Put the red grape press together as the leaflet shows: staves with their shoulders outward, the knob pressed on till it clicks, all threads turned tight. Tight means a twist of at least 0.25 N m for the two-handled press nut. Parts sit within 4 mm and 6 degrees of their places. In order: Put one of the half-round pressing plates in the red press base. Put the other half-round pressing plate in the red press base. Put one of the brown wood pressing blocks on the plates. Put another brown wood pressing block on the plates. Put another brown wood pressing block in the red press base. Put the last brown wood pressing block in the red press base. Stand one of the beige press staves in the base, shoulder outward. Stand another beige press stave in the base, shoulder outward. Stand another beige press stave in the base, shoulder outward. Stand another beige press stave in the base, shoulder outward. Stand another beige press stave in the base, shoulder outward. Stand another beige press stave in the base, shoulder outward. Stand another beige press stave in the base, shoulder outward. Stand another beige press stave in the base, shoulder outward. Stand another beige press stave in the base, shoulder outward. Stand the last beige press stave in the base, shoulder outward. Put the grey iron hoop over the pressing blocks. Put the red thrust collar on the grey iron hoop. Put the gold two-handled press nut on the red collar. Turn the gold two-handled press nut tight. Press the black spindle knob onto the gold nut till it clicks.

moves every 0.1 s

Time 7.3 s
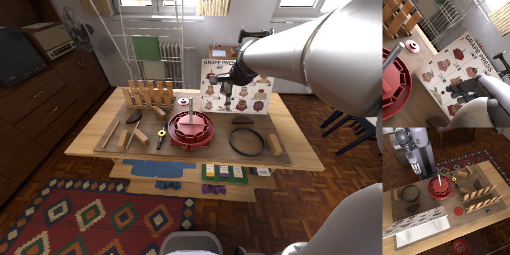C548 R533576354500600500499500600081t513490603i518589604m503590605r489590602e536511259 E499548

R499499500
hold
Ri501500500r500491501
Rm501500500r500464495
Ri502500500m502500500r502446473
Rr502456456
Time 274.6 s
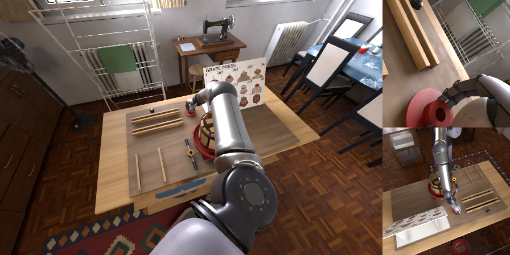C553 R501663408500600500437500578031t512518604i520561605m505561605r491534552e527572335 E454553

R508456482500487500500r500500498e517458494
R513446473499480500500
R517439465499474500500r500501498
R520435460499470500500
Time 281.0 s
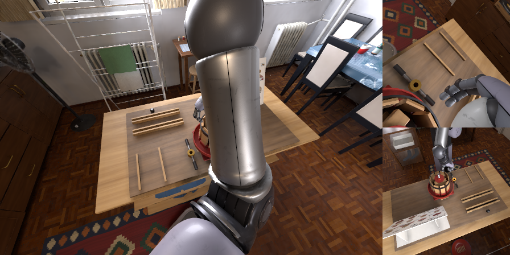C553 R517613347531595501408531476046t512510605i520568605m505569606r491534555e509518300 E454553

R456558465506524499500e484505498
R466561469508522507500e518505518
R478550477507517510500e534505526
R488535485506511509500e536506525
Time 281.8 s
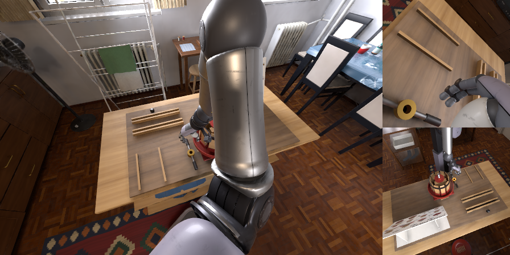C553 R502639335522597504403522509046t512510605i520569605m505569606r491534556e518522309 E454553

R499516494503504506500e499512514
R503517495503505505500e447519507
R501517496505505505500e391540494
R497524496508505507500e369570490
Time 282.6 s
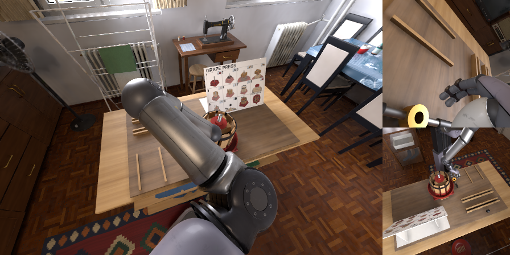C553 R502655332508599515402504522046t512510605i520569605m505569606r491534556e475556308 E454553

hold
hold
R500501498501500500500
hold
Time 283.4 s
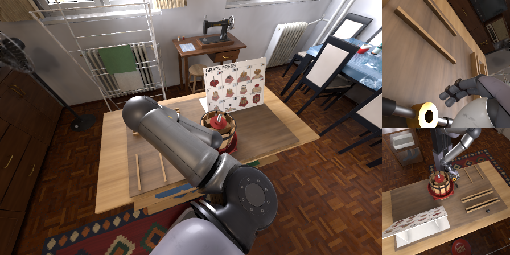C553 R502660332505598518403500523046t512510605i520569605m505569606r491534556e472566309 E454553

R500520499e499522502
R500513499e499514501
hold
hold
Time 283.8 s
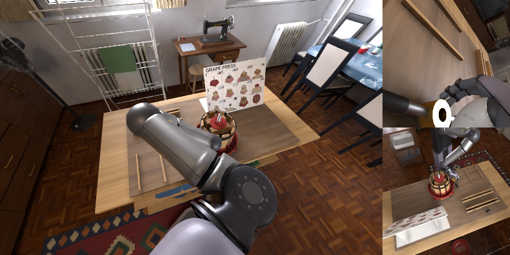C553 R502665332505598518403500524046t512510605i520569605m505569606r491534556e472571309 E454553

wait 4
R500500500
hold
hold
hold
Rt500504500i500496500m500495500
R499499499t500505500i500495500
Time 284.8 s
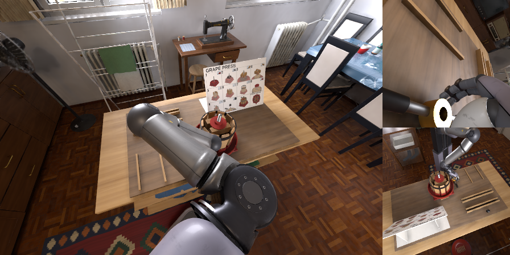C553 R502666332505598518403500524045t512510605i520568605m505568606r491534556e472572309 E454553

Ri500495500m500494500
Rt500505500i500495500m500494500
Rt500505500i500495500m500494500
Ri500498500m500499500
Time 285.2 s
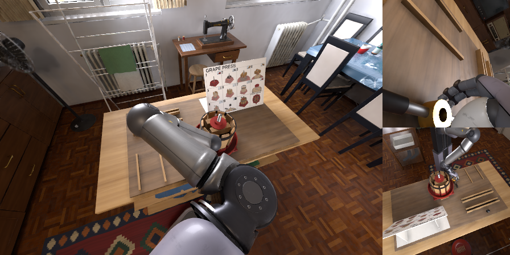C553 R502666332505598518403500524033t512516605i520562606m505561606r491534556e472572309 E454553

Ri500498500m500497499
Rt501511498i499495499m500494498r500500498
Rt502518495i499491498m500490496
Rt502520494i499490497m500489496r500500497
R500498499t502520494i499489497m500488496
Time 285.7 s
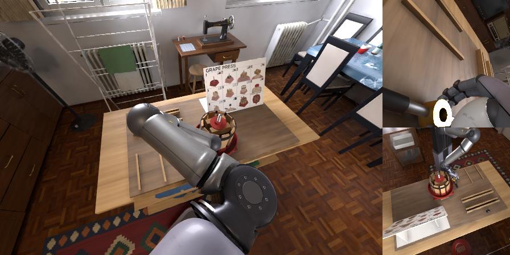C553 R502666332505598518403500524030t513518604i520561605m505561605r491534553e472572309 E454553

R500491499i499489498r500500498
R500482499t501520495r500500498
R497470500497499499500r500500498
R494460502494497498500
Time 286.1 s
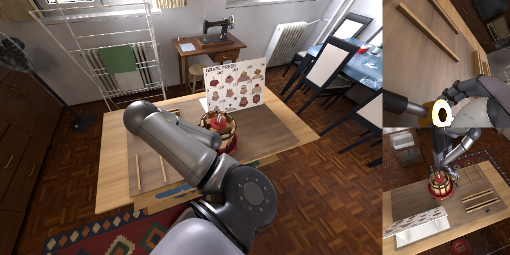C553 R502662332505598518403501524030t513517604i520560605m506560605r491534551e471568308 E454553

R493446510489494498500m499489497r500501498
R496435517486491497500e501455483
R501427523487490497500i499493498m499488496r500501498e506457486
R507424525491489497500e510461490
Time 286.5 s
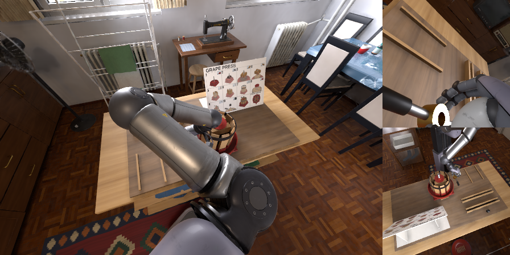C553 R501641338507600504401506514028t513518604i520557605m505561606r491535549e471555303 E454553

R515424525496489499500e516464497
R523426524500489500500i499495499r500501498e521467503
R535433523504489502500e528470512
R546439522507490503500e535473519
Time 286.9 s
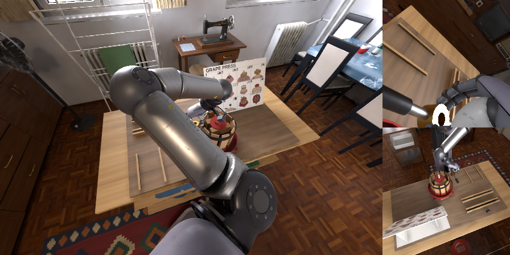C553 R508618346506600505400506501028t513519604i520557605m505561606r491536547e477544303 E454553

R554447521508490503500e546469522
R559455518509491503500e555466520
R557469514509493503500e560466517
R552483509508495503500e556475515
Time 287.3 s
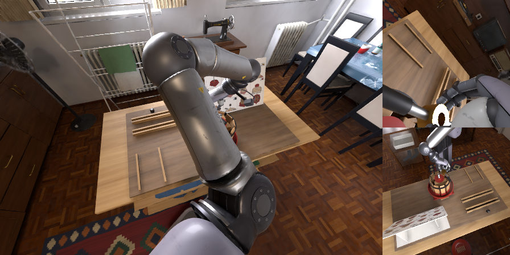C553 R526605352501599515400502492028t513519604i520557605m505561606r491536547e493533309 E454553

R539496505505496503500
R526503503
R513504501502499501500
Rt499519494m500487495
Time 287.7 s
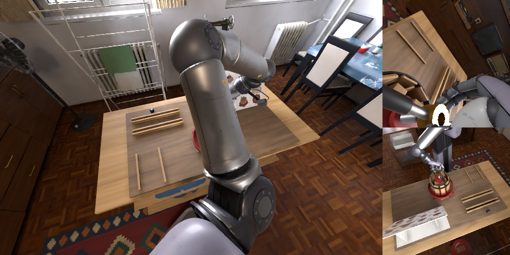C553 R535605354498598518401500490028t513519604i520557605m505561606r491536547e504530313 E454553

hold
hold
R500498499
hold
R500498498502500500500
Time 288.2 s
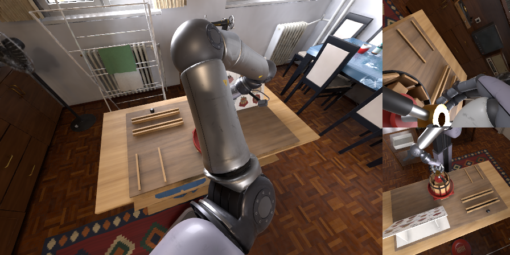C553 R535606354498598519401500490028t512519604i520557605m505561606r491536547e505530313 E454553

R499498495504500500500
R499498492507500501500
R500498491508500501500
R500501492
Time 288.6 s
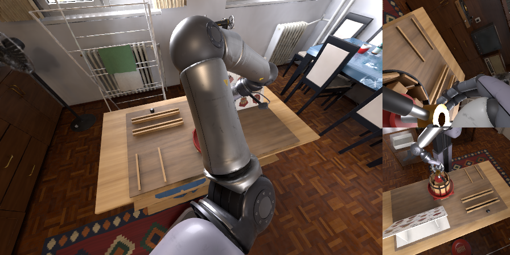C553 R535606353497597524401500490028t512519604i520557605m505561606r491536547e505529312 E454553

R500503495
R499505498
R499506499e505500502
R499506499e507498501
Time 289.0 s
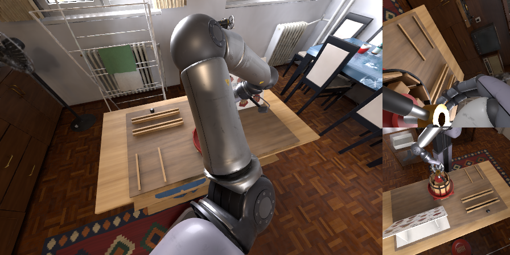C553 R535607352497596527401500490028t512519604i520557605m505561606r491536547e505528312 E454553

R500506498e510496500
R500506498e513494499
R500506498e514494498
R499506499e514493498
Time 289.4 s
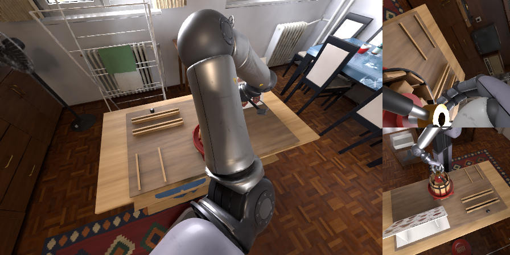C553 R535610352497596527401500490028t512519604i520557605m505561606r491536547e508527312 E454553

R499506499e514494498
R500506499e514495498
R500506499e514495499
R499506499e514496499
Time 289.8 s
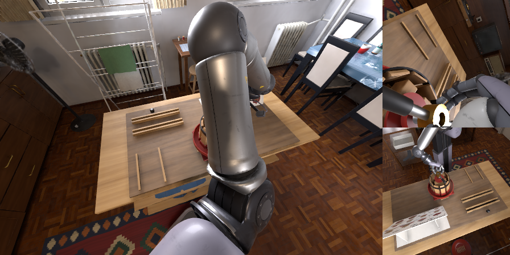C553 R535612352497596527401500490028t512519604i520557605m505561606r491536547e512525311 E454553

R499506499e514496499
R499505499e512497499
hold
hold
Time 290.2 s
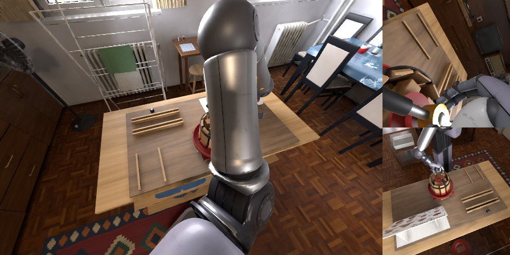C553 R535615352497596527401500490028t512519604i520557605m505561606r491536547e516524311 E454553

hold
Rt499517496
Rt500508498i500497499m500493498
R499498500t500499500i500501500m500500501
R500497500t500499500i500502500m500502500
R499495500499499500500t500498500i500503500m500503500
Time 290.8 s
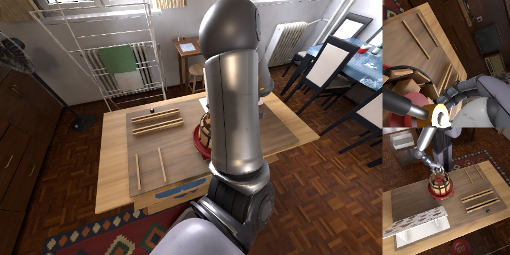C553 R535614352497596527401500490032t513517604i520559605m505563606r491536547e516523310 E454553

R495489501497495500500t500497500i500504500m500504499
R488484503494490501500t500493500i500508500m500507499r500499502
R477487506489481501500i500508500m500505499r500499504
R467493510484472500500t500496500r500500505e489518516
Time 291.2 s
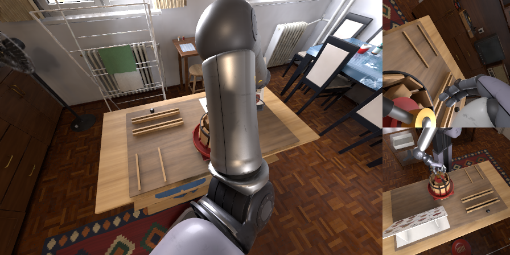C553 R531610353493598519403498477045t513511604i520567605m505569605r491535549e515523310 E454553

R464500511482469499500m501500500r500499505e490523521
R466503511483471498500r500499504e497521520
R473503507487477498500m500499500r500499503e504514514
R481501504491484499500r500499502e506509510
